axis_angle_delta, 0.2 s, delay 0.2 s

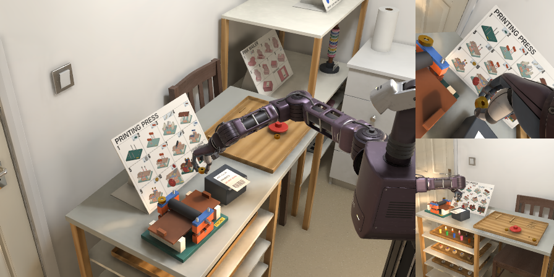R 572 -352 135, 0 0 -100, 89 -46 0, 20, tips 13 22 104, 20 54 105, 6 55 105, -9 36 47, -18 35 42. Base. Camera 475 992 1153, 5 -83 -55, -100 -6 0

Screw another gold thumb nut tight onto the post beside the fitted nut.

position: 7.1 7.5 1.3; rotation: 0.01 0.00 1.00 15.4; gripper: 0.4; thumb: 0.0 1.4 -0.4; index: 0.0 -0.6 -0.1; middle: 0.0 -0.7 -0.2; ring: 0.0 0.0 0.0; little: 0.0 0.0 0.0
base: 0.0 0.0 0.0
